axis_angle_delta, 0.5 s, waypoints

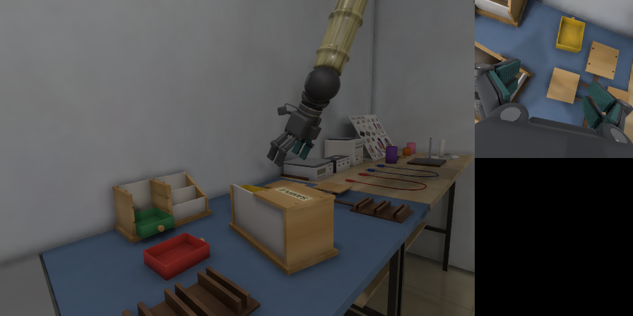R 668 -221 172, 44 -22 -87, -45 -90 0, 112. Base. Camera 542 537 306, 35 -92 -16, -94 -34 -5

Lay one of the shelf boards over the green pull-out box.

position: -4.1 -4.1 -5.7; rotation: -0.56 0.66 -0.49 0.4
base: 0.0 0.0 0.0
